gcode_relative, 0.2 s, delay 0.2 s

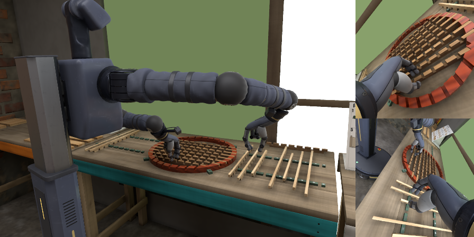R 450 -499 915, 0 0 -100, 0 100 0, 24, tips 15 27 124, 23 67 126, 6 67 126, -10 40 66, -21 39 59. L 376 -135 817, 5 0 -100, -98 -19 -5, 22, tips 14 -28 124, 24 -66 126, 7 -65 125, -10 -40 62, -21 -38 56. Base. Camera -452 -877 1269, 74 63 -23, 64 -77 -4

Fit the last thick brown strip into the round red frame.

T1 G91 G1 X0.0 Y0.0 Z0.0 A0.0 B0.0 C0.0 S24.8
T2 G91 G1 X6.3 Y43.1 Z13.6 A0.0 B0.6 C-8.3 S24.1
T2 M100 (ring) 0.0 -0.2 0.9
